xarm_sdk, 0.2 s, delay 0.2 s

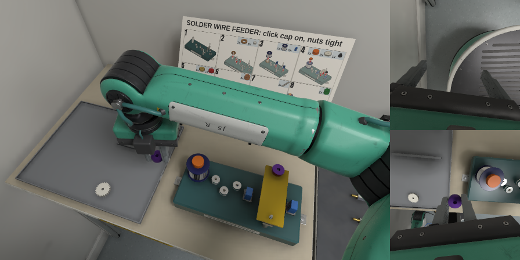R 489 -35 1001, 0 -1 -100, 15 -99 1, 25. L 185 247 433, 16 -1 -99, -20 -98 -2, 110. Camera 262 -185 1434, 58 16 -80, 22 -97 -3
right.set_servo_cartesian([488.6, -34.9, 1000.8, 179.7, 0.3, 8.9])
right.set_gripper_position(194)
left.set_servo_cartesian([184.7, 246.7, 432.5, -178.7, -8.9, -11.7])
left.set_gripper_position(850)

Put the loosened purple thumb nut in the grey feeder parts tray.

right.set_servo_cartesian([505.4, 29.8, 920.2, 179.7, 0.0, -1.8])
right.set_gripper_position(0)
left.set_servo_cartesian([184.8, 247.0, 432.2, -178.7, -8.9, -11.8])
